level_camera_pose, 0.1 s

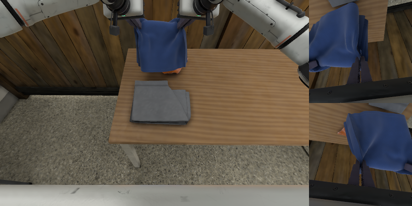R 117 274 609, -19 68 70, -98 -14 -14, 6. L -73 274 609, 20 68 70, -98 14 14, 4. Base. Head 0 55. Camera 1351, 0 81 58, 100 0 0
R529569402481568570402486486006 L482569402520568570402514514004 B500500500 E500500

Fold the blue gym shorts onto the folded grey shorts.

R529574401479568570402485485004 L482574401520568570402514515002
